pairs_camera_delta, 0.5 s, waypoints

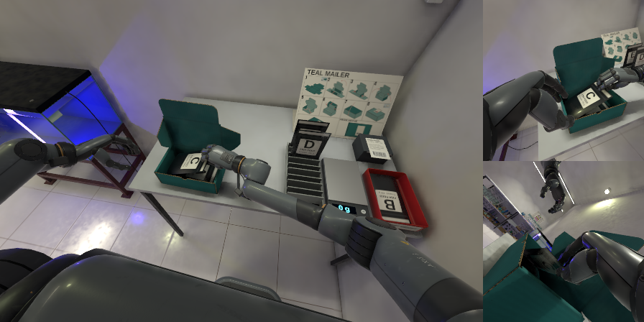R -136 -6 723, -59 2 81, -68 -55 -48, 1, tips 17 38 123, 24 56 125, 6 53 125, -13 50 121. L -350 -7 586, 52 47 72, -18 88 -45, 40, tips 17 -19 123, 26 -75 125, 6 -75 124, -15 -75 121. Base. Camera 1464, 0 -61 -79

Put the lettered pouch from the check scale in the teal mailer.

R: position x=+8 y=+7 z=+7 rotation rx=-4.5 ry=+16.9 rz=-12.9 grip=+26 thumb thumb_x=+0 thumb_y=-15 thumb_z=-1 index index_x=+1 index_y=+10 index_z=-1 middle middle_x=+0 middle_y=+13 middle_z=+0 ring ring_x=-2 ring_y=+16 ring_z=+1 | L: position x=+0 y=+0 z=+0 grip=+1 thumb thumb_x=+0 thumb_y=+0 thumb_z=+0 index index_x=+0 index_y=+0 index_z=+0 middle middle_x=+0 middle_y=+0 middle_z=+0 ring ring_x=+0 ring_y=+0 ring_z=+0
